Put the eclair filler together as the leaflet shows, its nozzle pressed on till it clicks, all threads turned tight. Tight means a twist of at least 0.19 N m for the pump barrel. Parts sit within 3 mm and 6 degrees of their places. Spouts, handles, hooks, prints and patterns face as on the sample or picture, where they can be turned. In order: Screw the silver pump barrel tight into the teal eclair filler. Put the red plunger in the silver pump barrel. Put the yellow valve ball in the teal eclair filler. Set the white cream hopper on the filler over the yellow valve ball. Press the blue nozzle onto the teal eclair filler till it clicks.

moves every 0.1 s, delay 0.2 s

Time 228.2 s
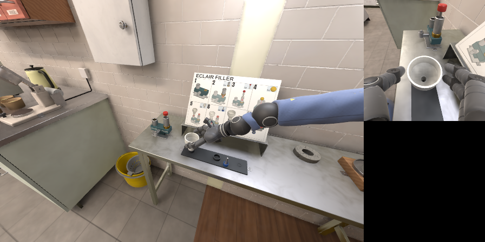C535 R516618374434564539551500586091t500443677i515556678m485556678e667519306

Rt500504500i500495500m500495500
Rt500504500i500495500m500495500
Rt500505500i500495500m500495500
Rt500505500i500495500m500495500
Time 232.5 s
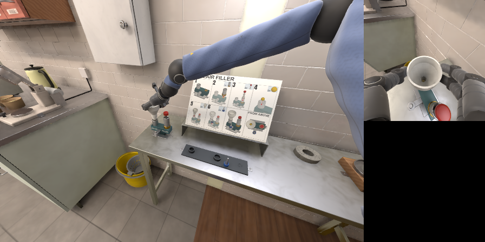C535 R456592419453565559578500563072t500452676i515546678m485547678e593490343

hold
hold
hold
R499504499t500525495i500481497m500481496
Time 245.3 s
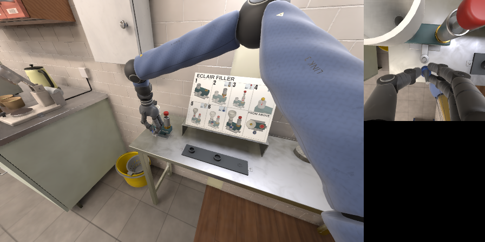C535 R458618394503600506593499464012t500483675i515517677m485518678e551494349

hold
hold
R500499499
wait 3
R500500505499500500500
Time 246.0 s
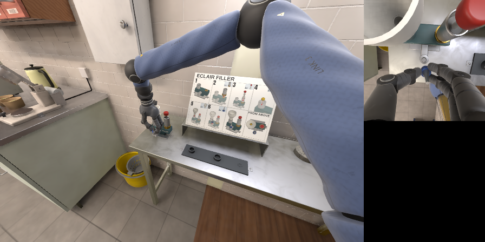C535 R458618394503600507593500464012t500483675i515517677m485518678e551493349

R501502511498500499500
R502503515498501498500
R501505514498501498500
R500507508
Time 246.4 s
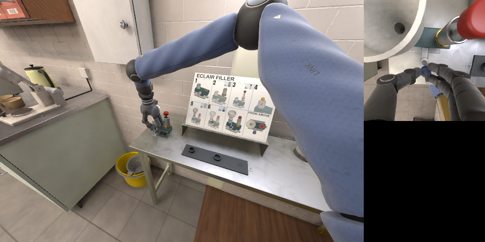C535 R458618397503600505593498464012t500483675i515517677m485518678e550494349

R500508502
R500508500
R500508499
R500510499
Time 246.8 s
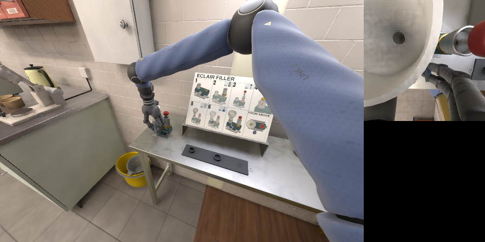C535 R459622401505600503593497463012t500483675i515517677m485518677e547497350

R500512500
R500512500
R500514499
hold
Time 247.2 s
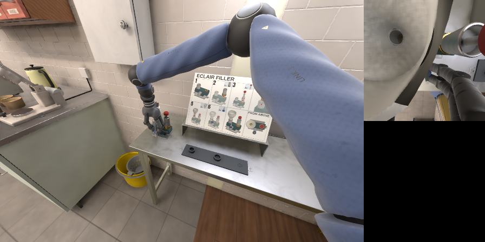C535 R459624401505600503593497463012t500483675i515517677m485517677e547499352

hold
R500509499
R500505499
R500502498
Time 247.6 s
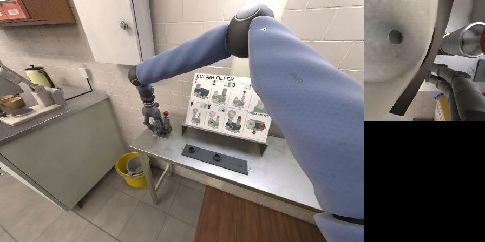C535 R459625402505600503593497463012t500483675i515516676m485518677e546500352

R500499498
hold
hold
Rt500519491i500485494m500484494
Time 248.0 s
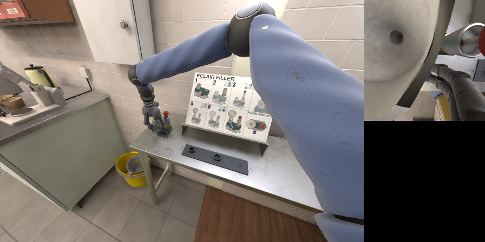C535 R459624401505600503593496464012t500483675i515516677m485518677e547499351

Rt500507497i500495498m500494498
Rt500499500i500501500m500501500
Rt500498500i500502500m500502500
Rt500497500i500503500m500503500
Rt500497500i500504500m500504500
Rt500494500i500507500m500506500
Rt500495501i500508501m500505501
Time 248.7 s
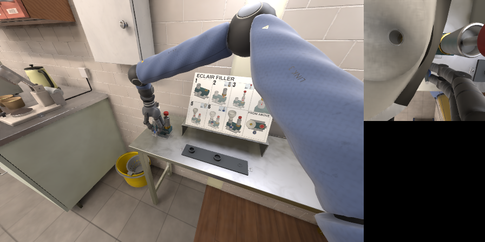C535 R459624401505600503593497464017t500480675i515518677m485520677e547499351

Rt500496501i500505501m500503501
Rt500498501i500502501
hold
hold
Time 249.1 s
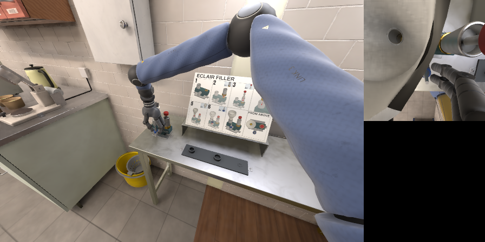C535 R459624401505600503593497463029t500474676i515526678m485525678e547499351

R499492499
R499483499t500495500i500504500m500504500
R499471496503498500500t500487500i500512500m500512500
R498463492507496501500t500485500i500514500m500514500
R497460486512493501500e511467482
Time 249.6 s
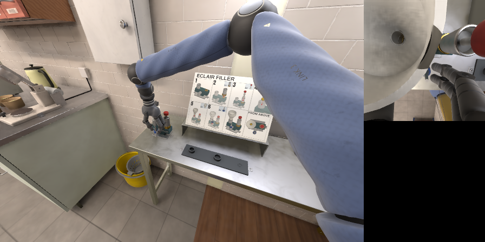C535 R459621400505600503593497463031t500473677i515526678m485526678e547497350

R497463483515492500500m500506500e511465480
R496469481516491500500e508469480
R496476481517491500500
R496482482517491499500
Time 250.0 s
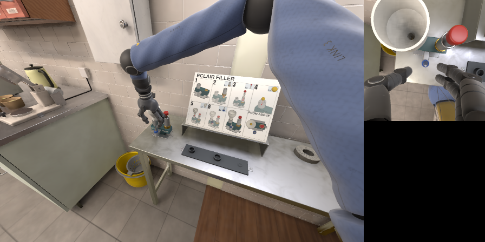C535 R458606396503598519596503472059t500458677i515540678m485539678e552483343

R496485482517492498500
R495490481517492498500
R495494481517492497500
R496497482517492497500
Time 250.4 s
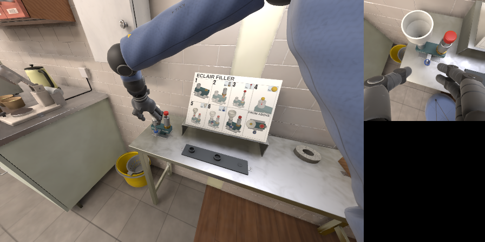C535 R457597390500590543599507486060t500458677i515540678m485540678e553472335

R496499482517493496500
R496500483516493496500
R496501484515494496500
R497501488511496497500e472494489
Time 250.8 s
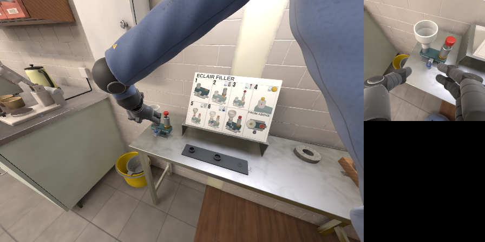C535 R455595383497577564600505499060t500458677i515540678m485540678e545465328

R498500492507498498500
R499499496503499499500
hold
hold
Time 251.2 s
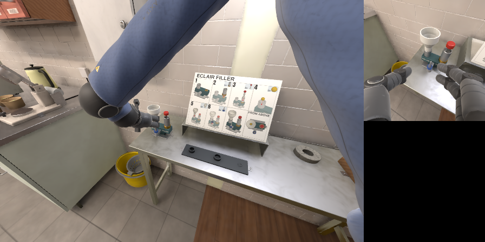C535 R455595379495565576600501506060t500458677i515540678m485540678e534462323

hold
hold
R499499499
hold
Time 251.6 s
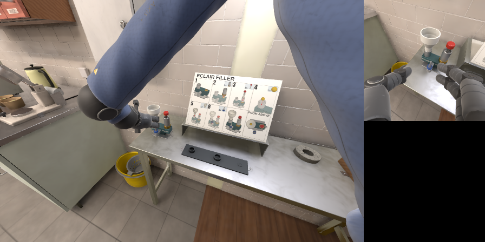C535 R454595378495565576600500507060t500458677i515540678m485540678e533462323

hold
hold
hold
hold
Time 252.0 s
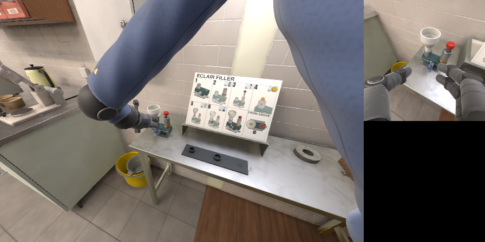C535 R454595378495565576600500507060t500458677i515540678m485540678e533462323

hold
hold
hold
hold
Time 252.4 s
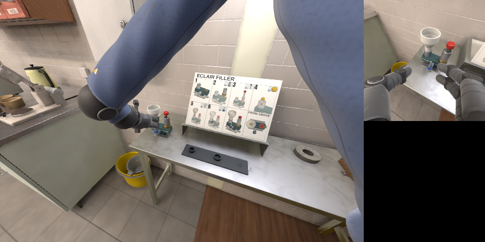C535 R454595378495565576600500507060t500458677i515540678m485540678e533462323

done
